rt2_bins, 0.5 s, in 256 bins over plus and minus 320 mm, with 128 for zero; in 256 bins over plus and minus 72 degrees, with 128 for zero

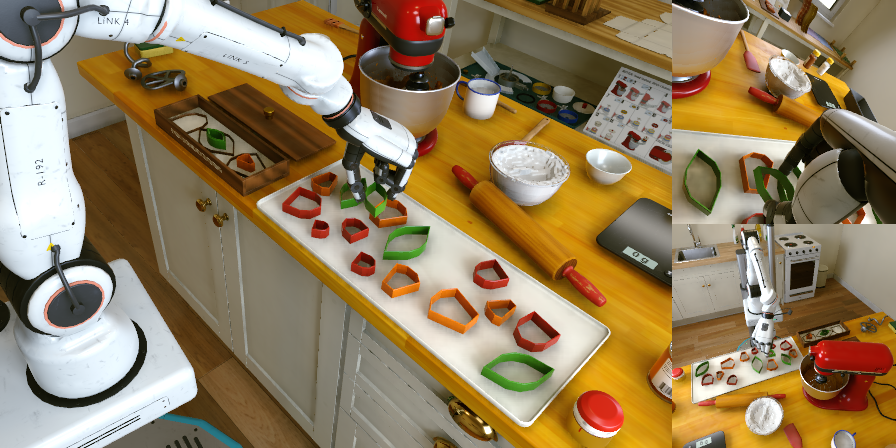R 609 -3 1002, 0 -1 -100, 89 -45 1, 22, tips 22 36 177, 21 95 178, 10 63 91, -15 60 81, -31 59 74. Base. Camera 39 -600 1649, 47 58 -67, 81 -58 6

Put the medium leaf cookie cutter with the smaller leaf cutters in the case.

0 111 181 128 128 128 155 242 128 128 128 128 128 128 128 128 128 128 128 128 128 128 128 128 128 128
